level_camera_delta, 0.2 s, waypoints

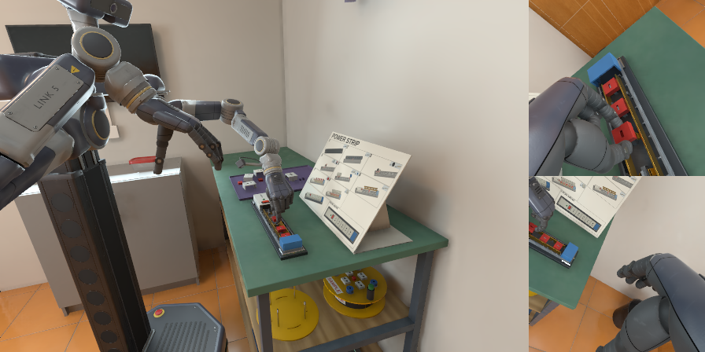R -164 141 503, 0 100 0, 98 0 18, 96, tips 15 -12 123, 21 106 124, 4 106 125, -13 107 122, -28 104 102. L 14 402 759, 1 100 1, -28 -1 96, 7, tips 15 -32 124, 15 -64 125, 7 -45 63, -10 -43 56, -22 -42 51. Base. Camera 454, -2 33 95, 100 6 0

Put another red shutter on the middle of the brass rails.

R500500500t500500500 L500504501500500500493t501487496i502513496m500500500r500500500l501501500 B500500500
